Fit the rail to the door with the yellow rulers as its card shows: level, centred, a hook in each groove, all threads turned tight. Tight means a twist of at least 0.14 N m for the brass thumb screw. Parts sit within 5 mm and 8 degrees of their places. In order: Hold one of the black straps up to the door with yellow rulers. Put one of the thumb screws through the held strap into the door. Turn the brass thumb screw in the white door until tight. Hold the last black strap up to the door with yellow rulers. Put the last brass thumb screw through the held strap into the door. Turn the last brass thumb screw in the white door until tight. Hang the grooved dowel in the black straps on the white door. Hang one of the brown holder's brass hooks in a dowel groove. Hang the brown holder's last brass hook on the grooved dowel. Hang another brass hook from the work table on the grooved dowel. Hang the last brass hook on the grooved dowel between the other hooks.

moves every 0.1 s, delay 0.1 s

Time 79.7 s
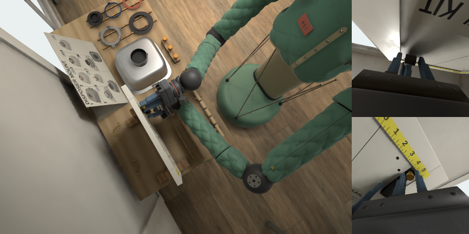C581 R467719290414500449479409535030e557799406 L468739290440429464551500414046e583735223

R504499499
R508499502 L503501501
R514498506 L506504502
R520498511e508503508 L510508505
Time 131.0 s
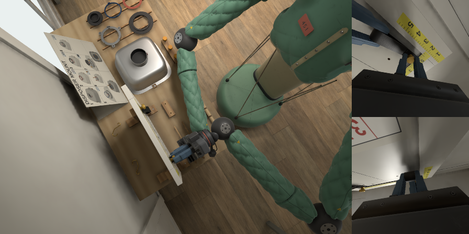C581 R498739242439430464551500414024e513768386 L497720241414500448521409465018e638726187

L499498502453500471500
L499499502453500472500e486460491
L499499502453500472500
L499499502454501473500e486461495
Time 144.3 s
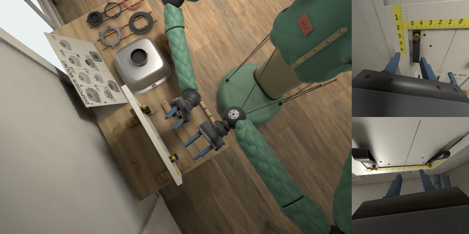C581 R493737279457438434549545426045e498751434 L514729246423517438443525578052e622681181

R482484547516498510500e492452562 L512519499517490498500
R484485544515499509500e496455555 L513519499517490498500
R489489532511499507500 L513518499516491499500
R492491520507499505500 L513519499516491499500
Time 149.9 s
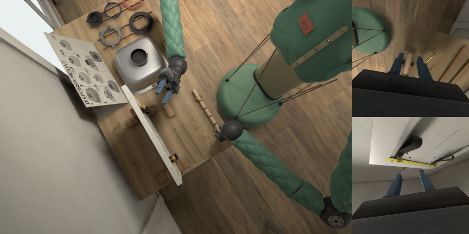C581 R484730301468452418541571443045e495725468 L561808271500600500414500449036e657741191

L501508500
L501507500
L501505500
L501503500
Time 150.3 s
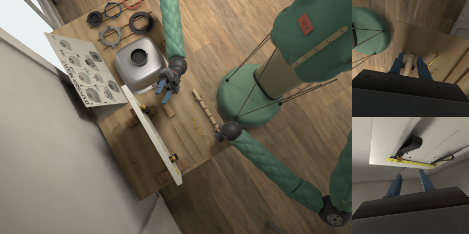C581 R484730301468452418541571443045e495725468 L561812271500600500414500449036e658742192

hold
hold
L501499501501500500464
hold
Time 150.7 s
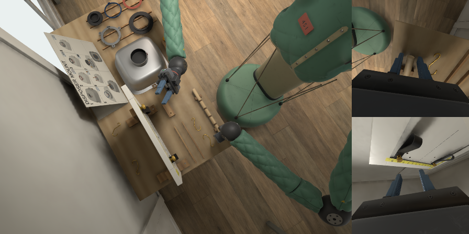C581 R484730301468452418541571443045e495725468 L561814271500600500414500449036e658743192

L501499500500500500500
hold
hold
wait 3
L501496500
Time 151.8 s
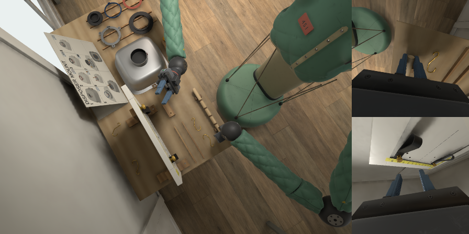C581 R484730301468452418541571443045e495725468 L561809271500600500414500449018e658741191

L500479499
L500481495499500502500
L499483488497500505500
L499482477495500509500
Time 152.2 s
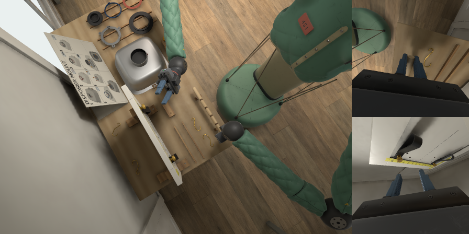C581 R484730301468452418541571443045e495725468 L560801268497600498414497449018e659738189

L498479467493500513500
L497477460491500516500
L496476458490500517500e530474487
L496475458490500516500
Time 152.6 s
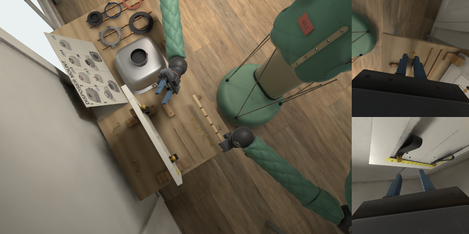C581 R484730301468452418541571443045e495724468 L559794255479597488417476450018e668731185

L496474457490500516500
L496474458491501517500
L496473458490500517500
L497473458490500517500
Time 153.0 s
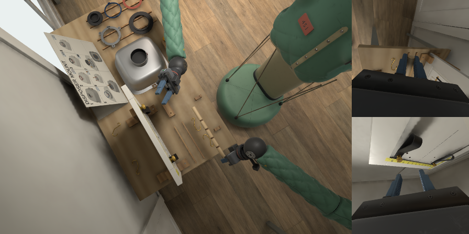C581 R484730301468452418541571443045e495725468 L557783236457587475425450456018e683720181

R501499501 L497472458490500517500
L497472458490500517500
L497473459490500517500
L496472459490500517500
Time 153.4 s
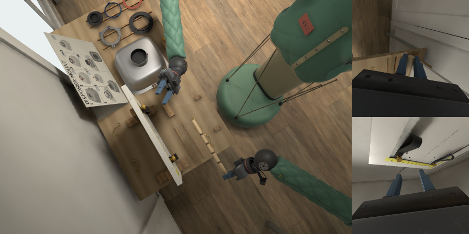C581 R484730301468452418541571443045e495725468 L556772218438570463440428465018e697711180

L497472460490500517500
L498471459490500517500
L498471459490500517500
L498471460490500517500
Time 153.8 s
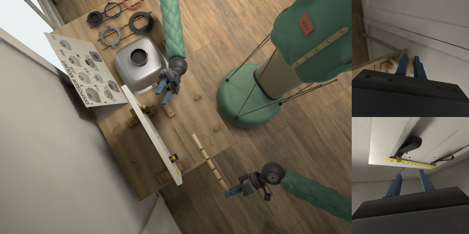C581 R484730301468452418541571443045e495725468 L554761200424547455460412476018e709703181

L498471461490500516500
L499471460490500516500e508490501
L499471461490500516500
L497472463491500516500
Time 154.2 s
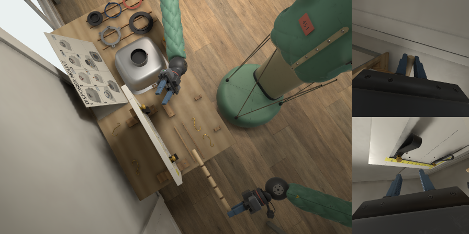C581 R484730301468452418541571443045e495724468 L553747180415517450485401492018e717696183

L494476469492500514500
L487483476494500509500
L480490485497499505500
L481495493
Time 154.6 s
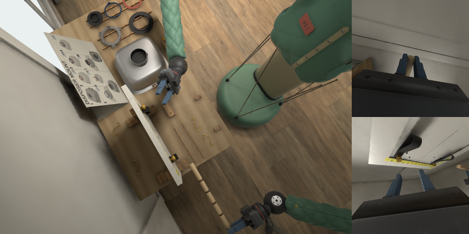C581 R485730301468452418541571443045e495725468 L548741169414501449499400500018e714699182

L487497497500500501500
L494497500
hold
hold
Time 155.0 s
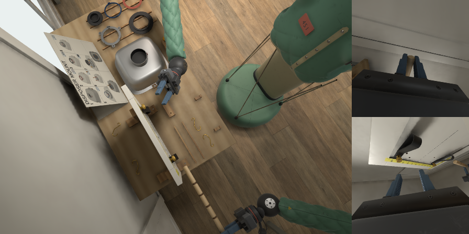C581 R484730301468452418541571443045e495725468 L544741168414500449500400500018e712702182

hold
hold
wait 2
L500498502
hold
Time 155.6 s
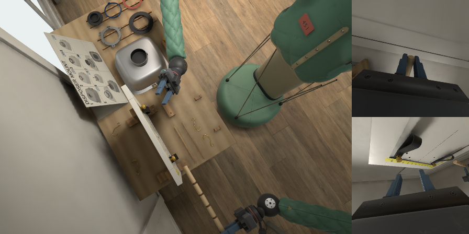C581 R484730301468452418541571443045e495725468 L544741168414500449500400500018e711702182

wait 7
L498498503
L495498505
L489498508
L486498510
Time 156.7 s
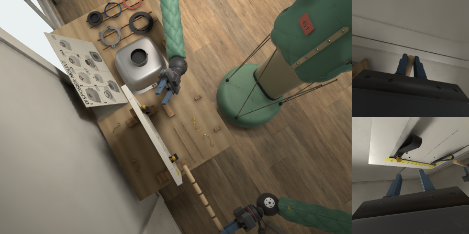C581 R484730301468452418541571443045e495725468 L543741169414500449500400500018e710703182

L486498510
L488497510
L492497510
L495497509
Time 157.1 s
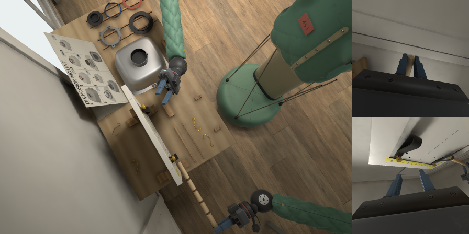C581 R484730301468452418541571443045e495725468 L537741173414500449500400500018e705708182

L496498509
L496498509
L497499507
L499498504
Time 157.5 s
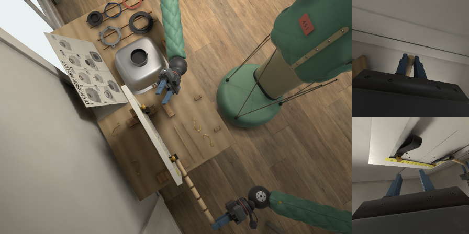C581 R485730301468452418541571443045e495725468 L535741176414500449500400500018e703709181

L500498503
hold
hold
hold
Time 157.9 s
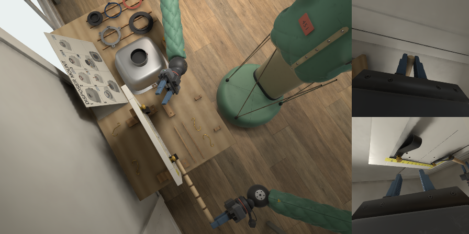C581 R484730301468452418541571443045e495725468 L535741177414500449500400500018e702710182

hold
L498498506
L494498512
L488498522e480513499
L483498531e473516499
L480498537
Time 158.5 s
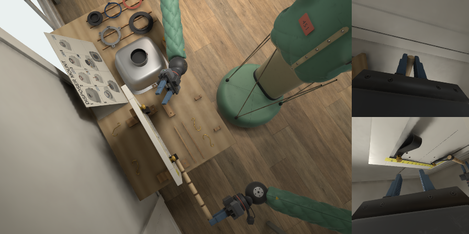C581 R484730301468452418541571443045e495725468 L532741181414500449500400500018e699712181

L479498537
L479498538
L480498537
L479498538e464523505
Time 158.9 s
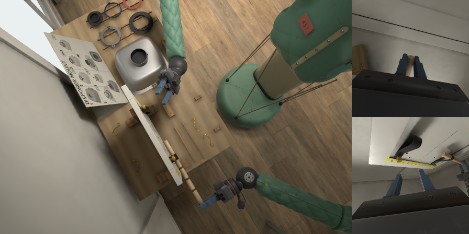C581 R484730301468452418541571443045e495725468 L522741198414500449500400500018e685723183

L479498537e463521506
L479498537e463521507
L480498537
L483499532
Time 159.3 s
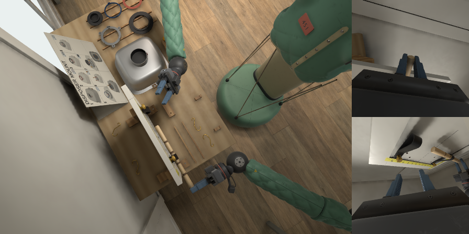C581 R484730301468452418541571443045e495725468 L514741211414500449500400500018e674729184

L486498526
L490498519
L494498513
L497499509
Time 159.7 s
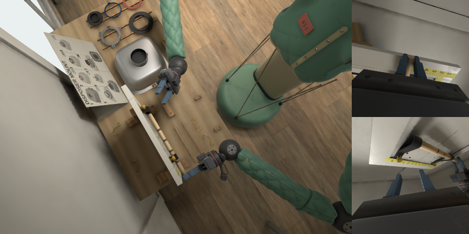C581 R484730301468452418541571443045e495725468 L507740223414500449500400500018e663737188

L497499507
L498499506
L499498504
hold
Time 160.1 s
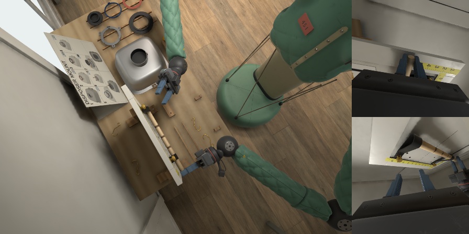C581 R484730301468452418541571443045e495725468 L505741226414500449500400500018e661738189

hold
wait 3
L502499499
L503499499
Le497497499
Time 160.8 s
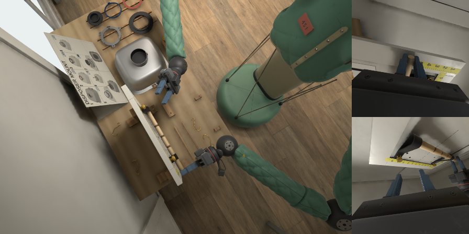C581 R484730301468452418541571443045e495725468 L505741226414500449500400500018e661738189

hold
L501498501
hold
L499497503
